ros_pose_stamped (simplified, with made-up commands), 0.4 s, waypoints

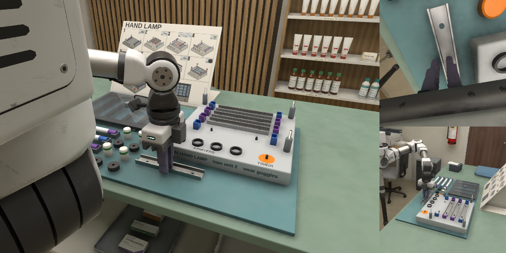R 575 40 28, 0 0 -100, 100 -1 0, 14. Base. Camera 145 -184 394, 82 32 -48, 36 -93 1
pose: {position: {x: 0.5748, y: 0.0397, z: 0.0276}, orientation: {x: 0.711, y: 0.703, z: 0.000, w: 0.001}}
gripper: {position: 0.0140}
base: {forward: 0.0000, left: 0.0000, turn_left: 0.000}

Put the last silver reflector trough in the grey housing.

pose: {position: {x: 0.5752, y: 0.0400, z: 0.0276}, orientation: {x: 0.713, y: 0.701, z: 0.002, w: -0.001}}
gripper: {position: 0.0000}
base: {forward: -0.0002, left: 0.0005, turn_left: 0.001}
